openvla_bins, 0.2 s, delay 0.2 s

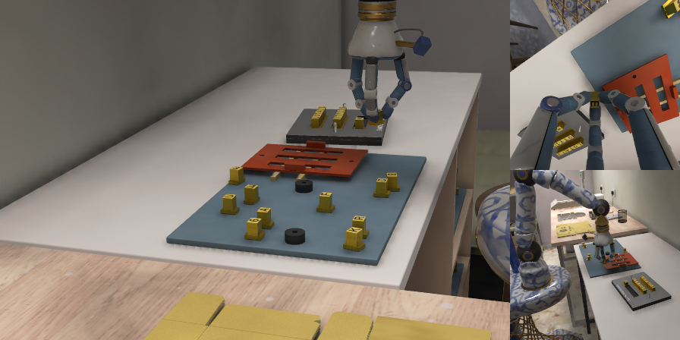R 196 -95 1298, 3 95 30, -98 9 -18, 12, tips 0 -15 146, 12 7 146, -10 6 145. Base. Camera 395, -3 -95 -31

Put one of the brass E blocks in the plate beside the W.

127 117 165 131 180 145 0 128 128 128 128 128 128 128 128 128 128 128 128
